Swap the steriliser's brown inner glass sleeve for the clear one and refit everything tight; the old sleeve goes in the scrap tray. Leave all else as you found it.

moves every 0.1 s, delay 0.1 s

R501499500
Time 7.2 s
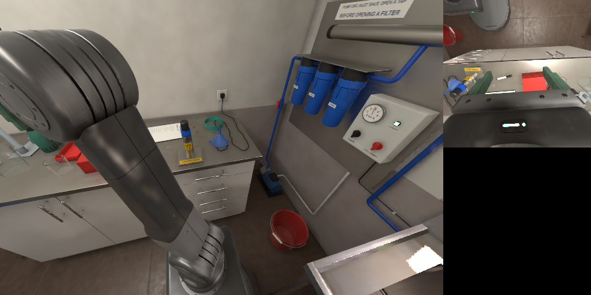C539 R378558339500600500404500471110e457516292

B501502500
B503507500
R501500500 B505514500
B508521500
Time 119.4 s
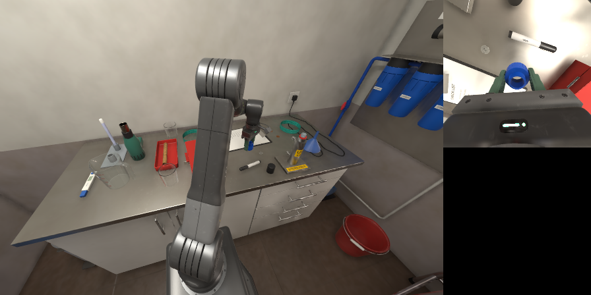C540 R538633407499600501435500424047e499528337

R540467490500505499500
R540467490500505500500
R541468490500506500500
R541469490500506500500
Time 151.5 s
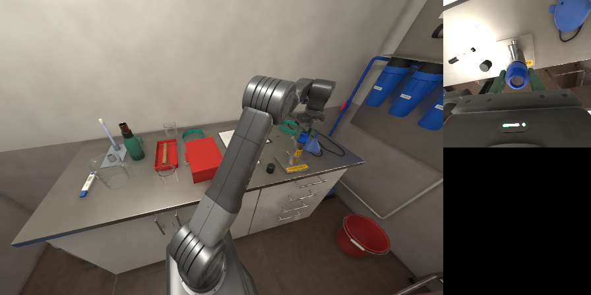C540 R597611396500600500599500514047e527538336

hold
hold
hold
R499499499
hold
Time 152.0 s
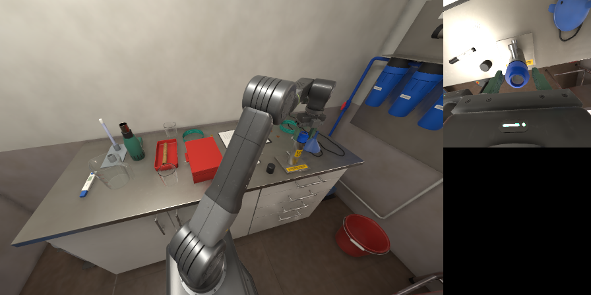C540 R597611396500600500599500513064e527538336

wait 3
R499500499
R499501499
hold
R499499499
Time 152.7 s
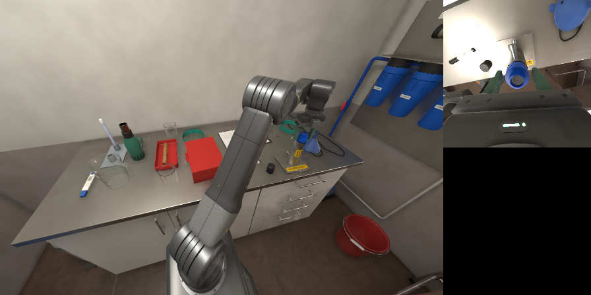C540 R597611396500600500599500513064e527538336

hold
R499496499
R499486499
R498473499
R495464499501497499500
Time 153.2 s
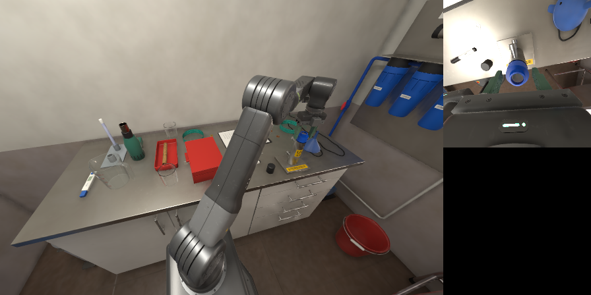C540 R597607396500600500599500513064e526538336

R489461500502492499500
R477465501503487498500
R465471502503483497500
R457478502503481497500
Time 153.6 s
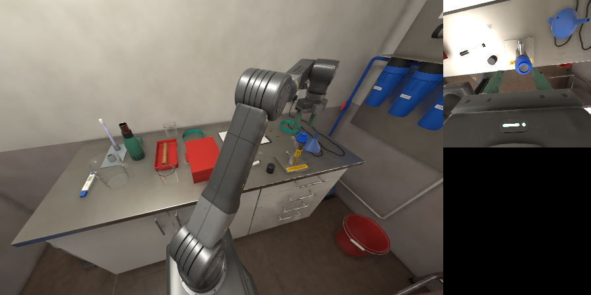C540 R590592396502600503596497527064e521533333

R456484503503481497500
R456489503503481497500
R456491503503481497500
R456491503503481497500
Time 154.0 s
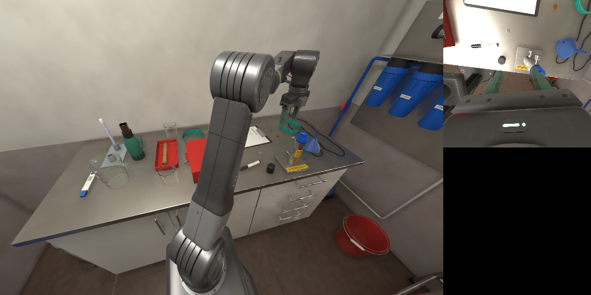C540 R571586398505599508585491553064e509524324

R457492503503481497500
R457494503502481497500
R457495502502481498500
R458495503503481498500
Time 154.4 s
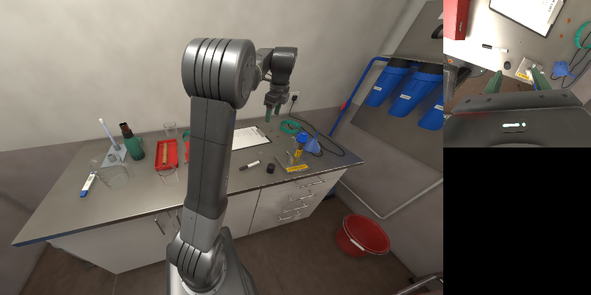C540 R553584400507599514566485574064e498519316

R458496503503481497500
R458496503503481497500
R458497503503481497480
R459497502503481497500
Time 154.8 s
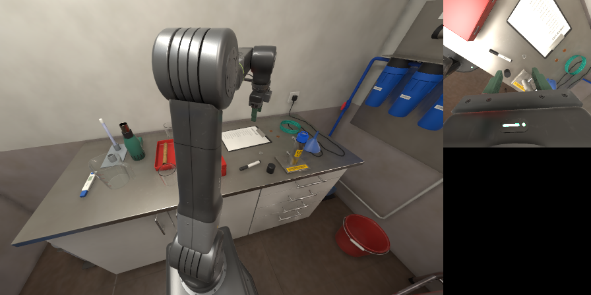C540 R536582401507598520542479589064e491516308

R459498503503481497500
R460498503503481497500
R460498503503481497500
R460498503503481498500
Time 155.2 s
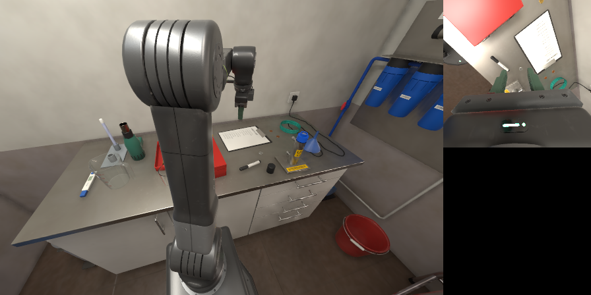C540 R518582403505596526514474596044e486514302

R460498502503481498500
R460499503504481497500
R460500503504481497500
R460499503504481497500
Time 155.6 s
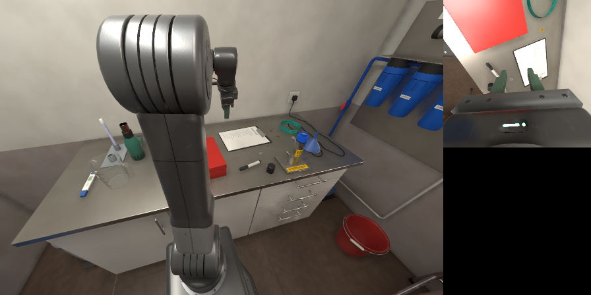C540 R501581404501595532485469594044e483513296

R460499503504481497500
R459500503504481497500
R459500503504481497500
R459500503504481497500
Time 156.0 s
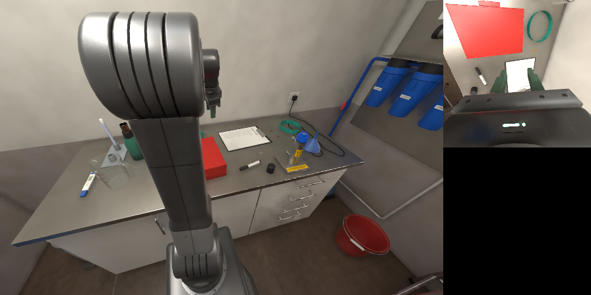C540 R484581406496593536458466584044e482513293

R459500503504481497500
R459501503504481497500
R459501503505481498500
R458501503505481498500
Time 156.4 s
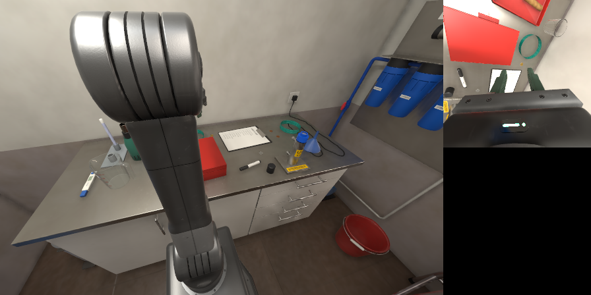C540 R466582407490591540435464566044e480513293

R457500503505482497500
R456501503505482497500
R456501503505481497500
R456501503506481497500
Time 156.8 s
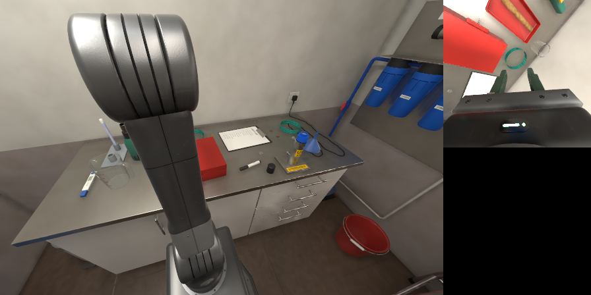C540 R448582409483589543418463543044e478513295

R456501503506482497500
R455501503506482497500
R454502503507481498500
R453503503507481498500
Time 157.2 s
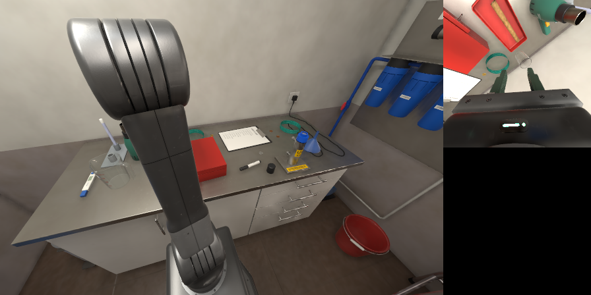C540 R428583410475586545408465516044e474514298

R452502503507482497500
R451502504508482497500
R451503503508482497500
R450503504508483498500
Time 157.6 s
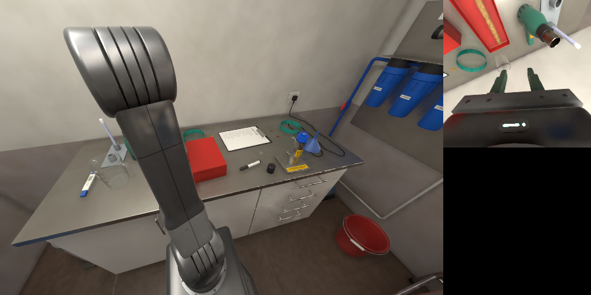C540 R407584412467582546406469486044e468515303

R450503504508483498500
R449503504509483497500
R448503504510483497500
R447504504510483498500
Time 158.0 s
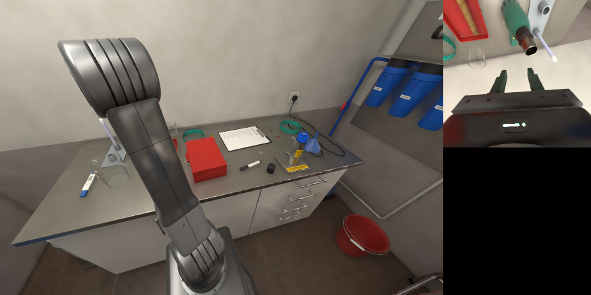C540 R385586414459578547411477460044e459518309

R446505504510483498500
R446505505510483497500
R446506505510484497500
R449507506510485498500
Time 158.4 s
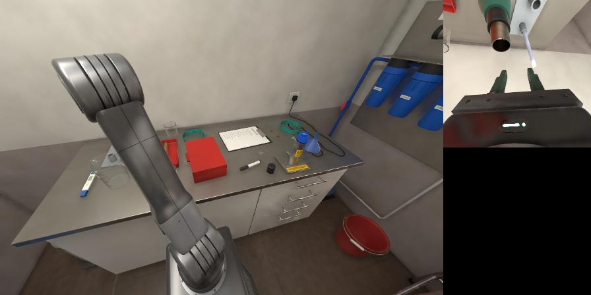C540 R361589416451574546424489436044e447524316

R455507506510487499500
R468506505507491499500
R481505504505495500500
R492503503
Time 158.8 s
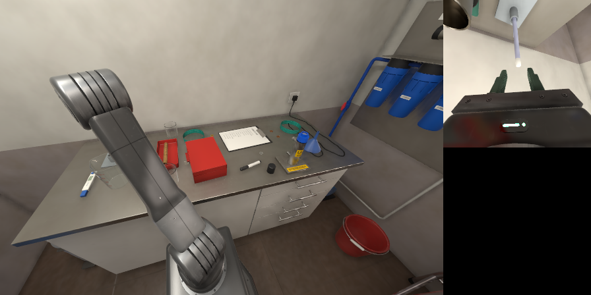C540 R344592419445570546435499424044e436532322

R498501500501499500500
hold
R502498499
hold
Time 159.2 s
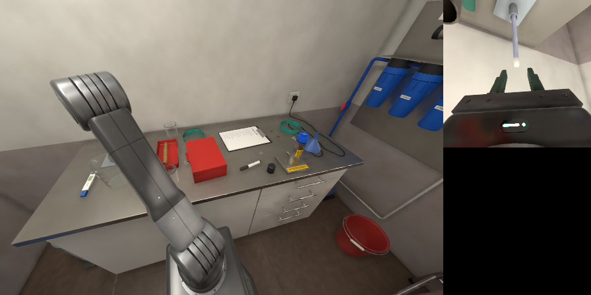C540 R342593419444569546436500423044e434533323

hold
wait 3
R503498499
R504498499
hold
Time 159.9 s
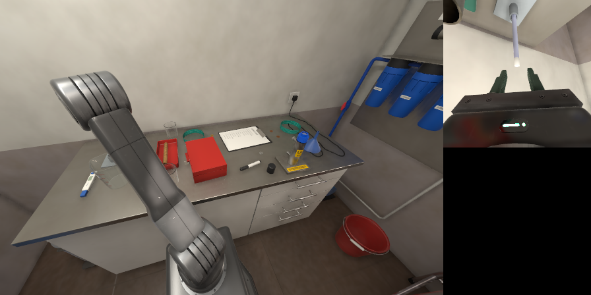C540 R343593419444569546436500423044e434533323

hold
hold
R493510507
R485520514
R483524516
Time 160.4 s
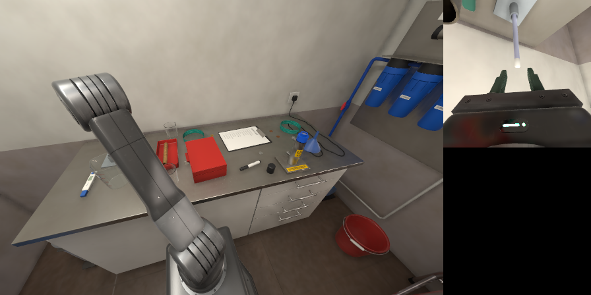C539 R341596421444569546436500423044e433534324

R487517512500501501500
R494508505
hold
R501498499
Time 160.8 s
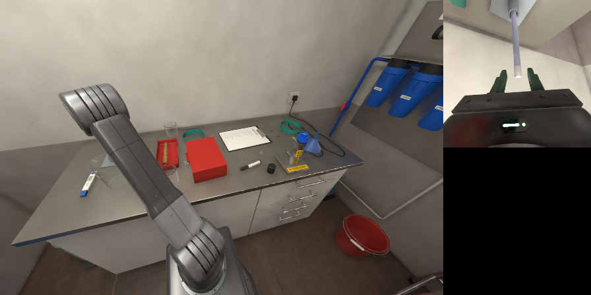C540 R336602425444569547436500423044e427541329

R501499500500500500496
hold
hold
hold
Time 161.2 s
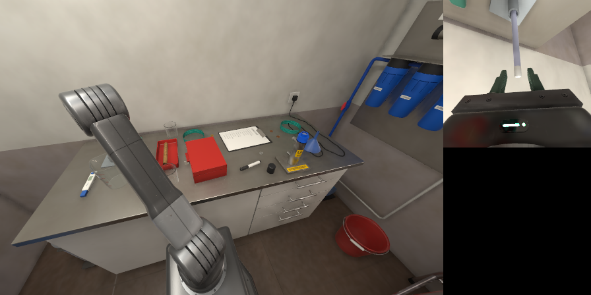C540 R336602426444569547436500423044e427541329

R502498499500500500496
hold
R501498499500500500496
R501499499
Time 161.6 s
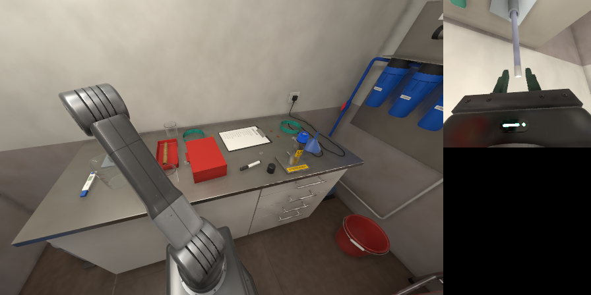C540 R336602426445569547436500423032e427541329

R501499499500500500496
hold
R501499499500500501496
hold
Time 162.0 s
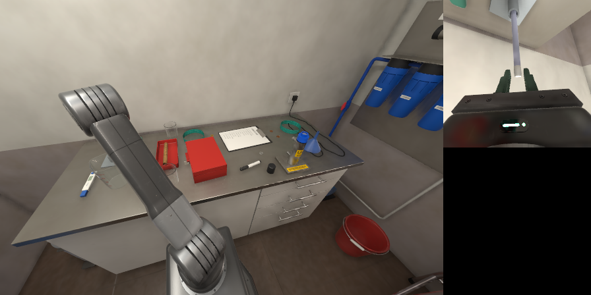C540 R336602426445569547436500423024e427541329

R502499499500500500496
hold
R501498499500500500496
hold
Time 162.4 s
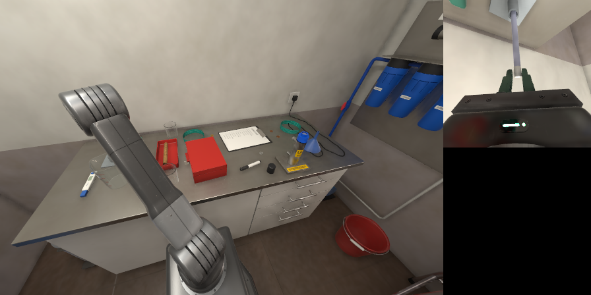C540 R336602426444569546436500423016e427541329

R501499499500500500496
hold
R502499500
hold
R502499499500500500496
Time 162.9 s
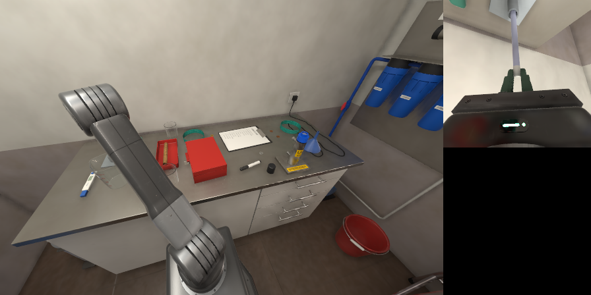C540 R336602426444569546436500423014e427541329

hold
R501499499
R501497500
R501488499
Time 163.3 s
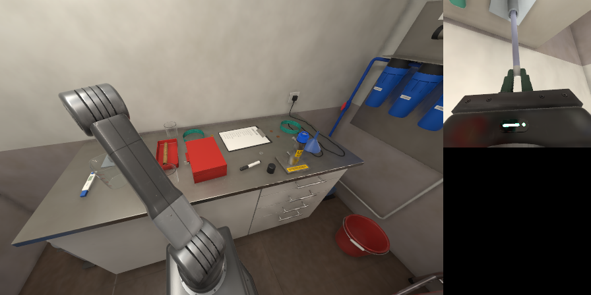C540 R336602426444569546436500423014e427541329

R502476499
R502468499
R502465499
R503461499
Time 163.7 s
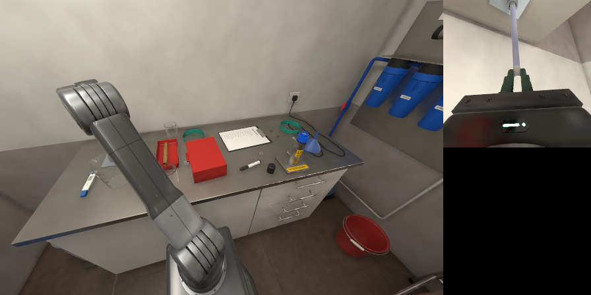C540 R336592426445569546436500424014e428540328

R505455499
R512450498
R520447497501501501500
R529448497501502501500
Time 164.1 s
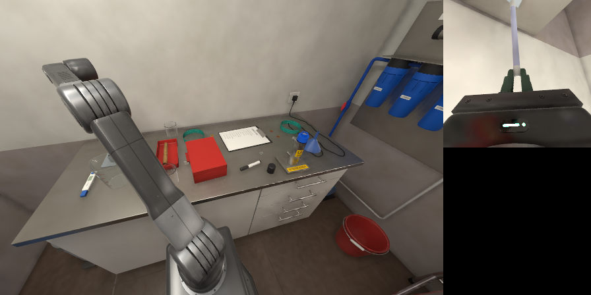C540 R339573425445569547435500424014e431537327

R534452496500503500500
R539457496500504500500
R544461495500504500500
R549465495500504500500
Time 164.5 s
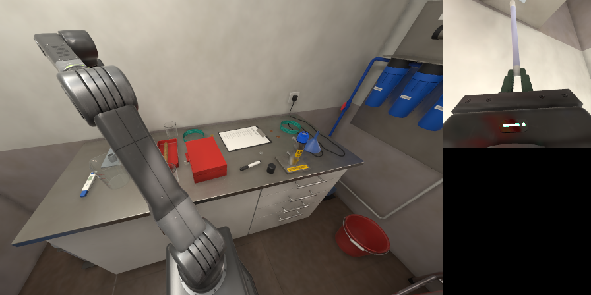C540 R354554424446568550432500427014e439530322

R550468494500505500500
R552472494500506500500
R553475494500506500500
R555477494500506500500
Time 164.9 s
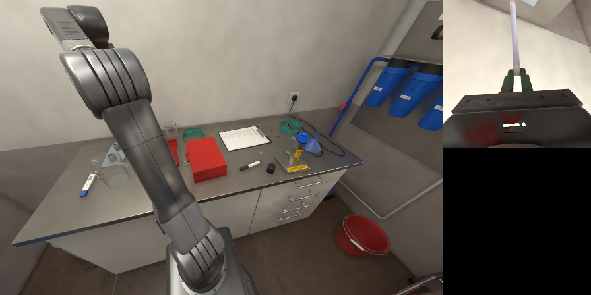C540 R375541422450568554427500432014e452522315

R556479494499507499500
R556482493499507499500
R556483493500507500500
R558484493500508500500
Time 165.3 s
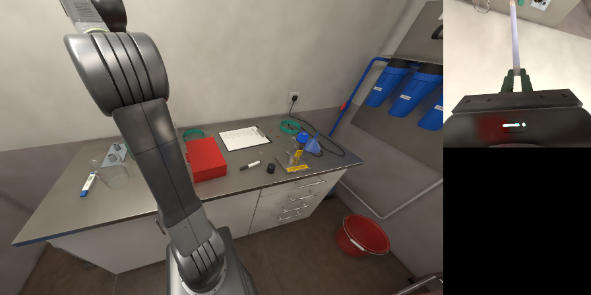C540 R398533420456569558420499439014e464517307

R558486494500509500500
R558488494500509499500
R558489493500509499500
R559490493500510500500
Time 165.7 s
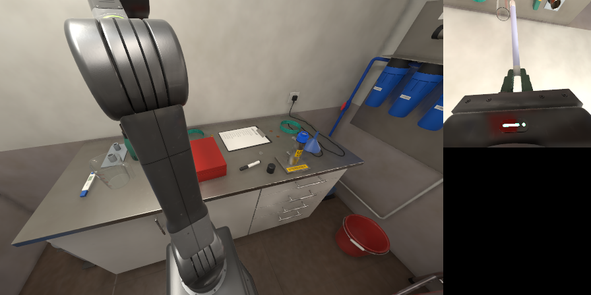C540 R423527417463569563414500450014e473514298

R559491494500511500500
R559493494500511499500
R558493494500511499500
R559495493500512500500
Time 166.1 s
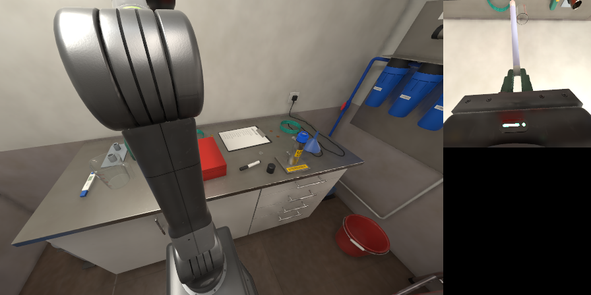C540 R448524415473569568407500464014e480512290

R559495493500512500500
R559496493500513500500
R559497494500513499500
R560498494500513499500
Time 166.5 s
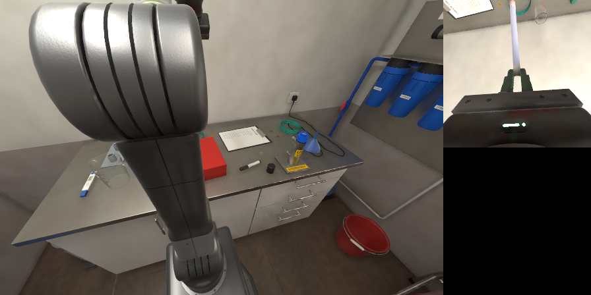C539 R473522412485568571402499481014e483512284

R560499494500514500500
R560500494500514500500
R559501493500514499500
R559501493500514499500
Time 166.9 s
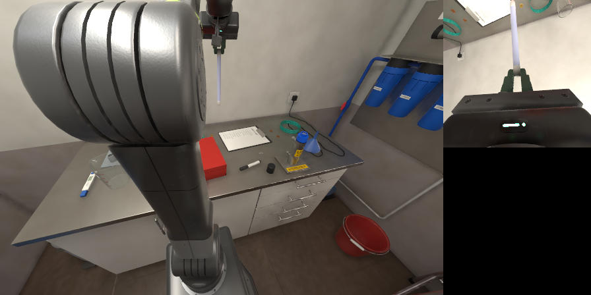C540 R499522410499568573400499500014e483512281

R560502494500514500500
R560503494500514500500
R560504494500514499500
R559505493500514499500
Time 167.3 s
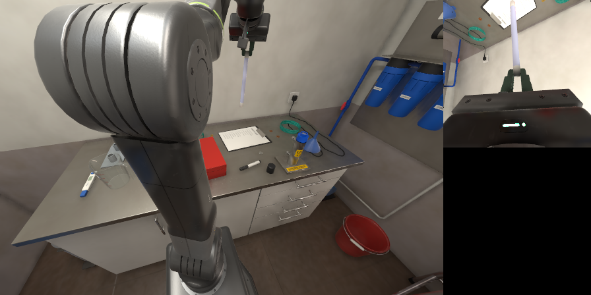C540 R525523407514568572402499520014e483512283

R559506493500513500500
R559507493500513500500
R559508493500513499500
R558510493500512499500
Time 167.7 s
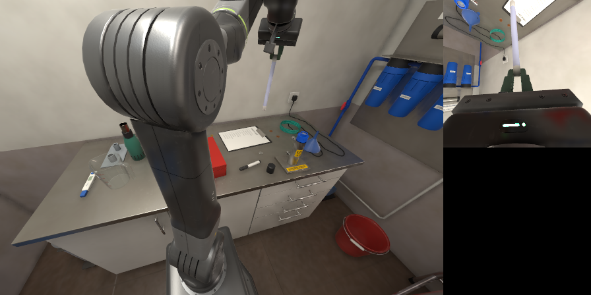C540 R550526404527569568408499538014e485512289

R557511493500511499500
R557513493500511500500
R556515493500511500500
R555518493500510499500
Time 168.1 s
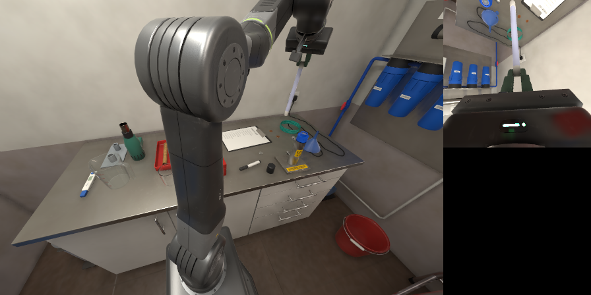C540 R575531401538569562415499553014e491513297

R552522493500509499500
R544527494500508500500
R533530495500506500500
R518527497500503499500
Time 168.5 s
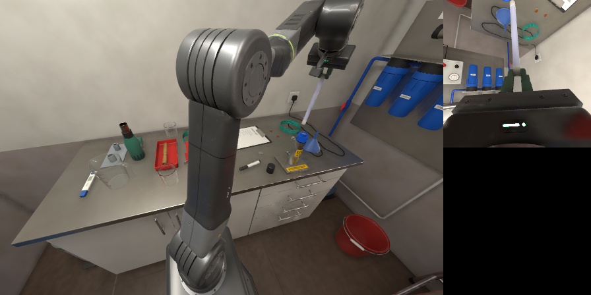C540 R596542398545569557422499563014e499516304

R506520498
R500511499
hold
hold
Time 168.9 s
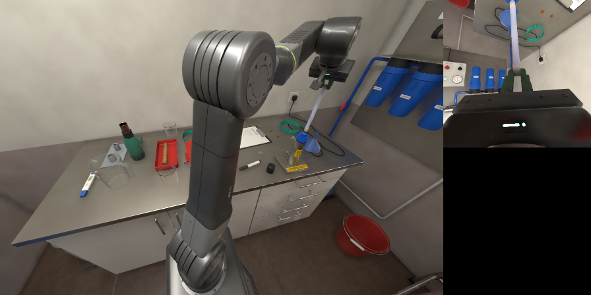C540 R599549398546568556423499564014e501516305

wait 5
R498499499
R497499499
R496500500
hold
hold
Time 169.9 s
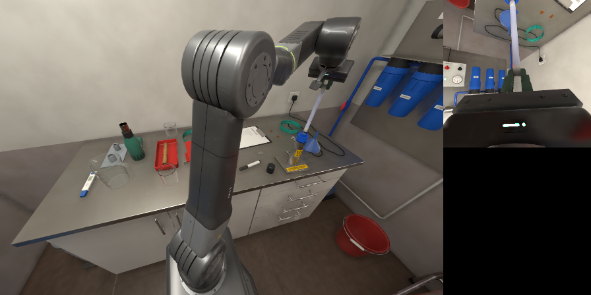C540 R599549398546568556423499564014e501516305

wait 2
R498500498
R497501498
R496502497
R496502498
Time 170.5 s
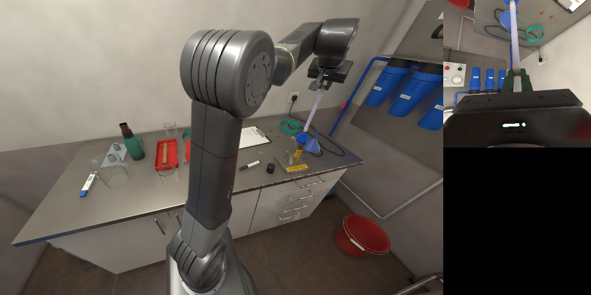C540 R598550398546568556423499564014e501516305

R497503498
R498503499
R499503499
R499504499
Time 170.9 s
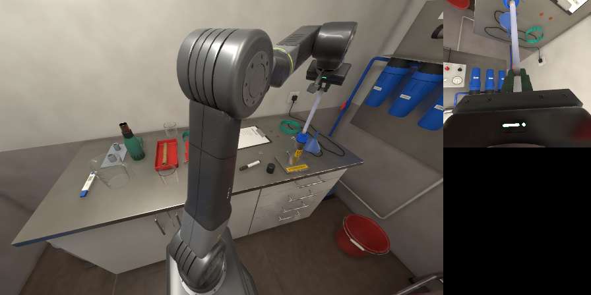C540 R597551397546568556423499564014e500516304

R499504499
R499504499
R499504500
R499499500
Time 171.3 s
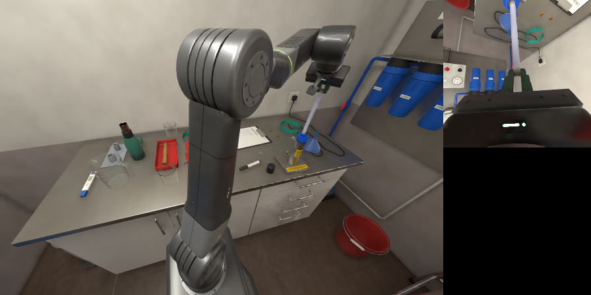C540 R597553397546568556423499564014e500516304

hold
hold
hold
hold
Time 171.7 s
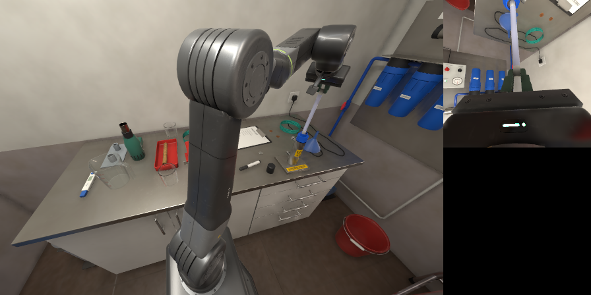C540 R597553397546569556423499564014e500516304

hold
R499494500
R499489499
R498491499
hold
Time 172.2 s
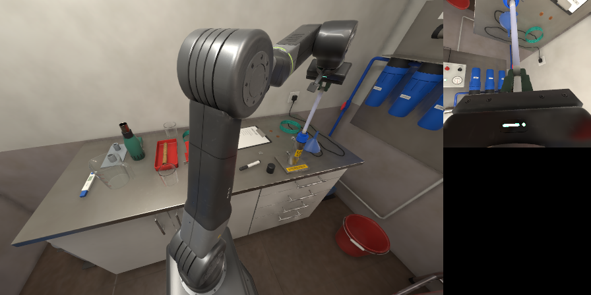C540 R597550397546569556423499564014e500516304

hold
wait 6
R500500499500500499500
R502501499
R502502499
